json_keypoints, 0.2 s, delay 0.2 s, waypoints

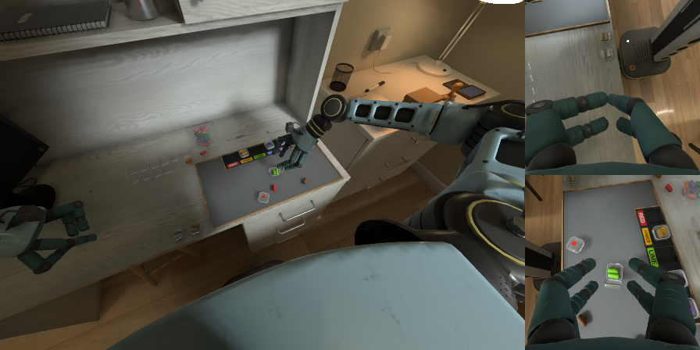R 436 -225 87, 7 63 -77, 99 -12 -2, 43, tips 19 -30 131, 19 29 131, -19 29 131, -19 -29 131. L 346 295 163, -7 -42 -91, -99 17 -1, 0, tips 1 0 133, 19 -13 105, -19 -13 106, -19 12 106. Base. Head -22 57. Camera 117 -26 561, 50 -20 -84, -37 -93 0
{"right": {"points": [427.5, -300.7, 179.6, 404.3, -220.9, 87.5, 466.8, -228.8, 86.5], "thumb": [18.6, -29.8, 131.3], "index": [18.6, 29.4, 131.3], "middle": [-18.6, 29.3, 131.0], "ring": [-18.6, -29.3, 131.1]}, "left": {"points": [354.4, 345.2, 271.9, 336.6, 296.5, 163.3, 356.3, 293.0, 163.4], "thumb": [1.3, -0.4, 132.6], "index": [18.6, -12.8, 105.3], "middle": [-18.6, -12.6, 105.8], "ring": [-18.6, 12.4, 105.5]}, "base": [0.0, 0.0, 0.000], "head": [-0.383, 0.996]}

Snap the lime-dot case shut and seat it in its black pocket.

{"right": {"points": [413.2, -310.7, 168.0, 403.5, -225.7, 78.3, 463.6, -241.1, 78.7], "thumb": [18.6, -29.2, 131.3], "index": [18.6, 29.2, 131.1], "middle": [-18.6, 29.1, 130.8]}, "left": {"points": [355.3, 345.7, 271.0, 337.5, 297.0, 162.3, 357.2, 293.6, 162.5], "thumb": [1.3, 0.0, 133.2], "index": [18.6, -12.9, 105.7], "middle": [-18.6, -12.8, 106.0], "ring": [-18.6, 12.7, 106.3]}, "base": [0.5, 0.5, 0.000]}
